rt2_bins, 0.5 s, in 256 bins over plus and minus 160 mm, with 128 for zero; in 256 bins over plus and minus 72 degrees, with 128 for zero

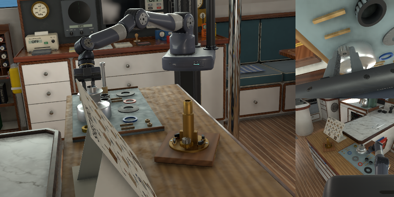R 759 -304 924, 47 19 -86, -38 92 0, 22. Base. Camera 2143 262 1368, -93 -21 -30, -21 98 -6

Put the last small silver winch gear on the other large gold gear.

0 128 128 136 128 128 128 218 128 128 128
